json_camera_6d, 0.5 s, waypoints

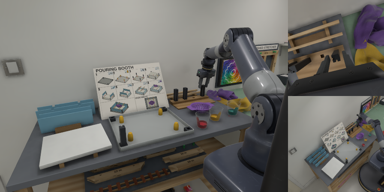R 405 -69 1182, -3 85 52, 94 -15 31, 42. Base. Camera 443, -4 -94 -34
{"arm": {"position": [0.405, -0.069, 1.182], "rotation": [-0.343, -0.497, 0.797, 0.939, -0.153, 0.308], "gripper": 0.042}, "base": [0.000, 0.000, 0.000]}

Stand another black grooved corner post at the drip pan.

{"arm": {"position": [0.405, -0.052, 1.188], "rotation": [-0.343, -0.499, 0.796, 0.939, -0.154, 0.308], "gripper": 0.042}, "base": [0.000, 0.000, 0.000]}
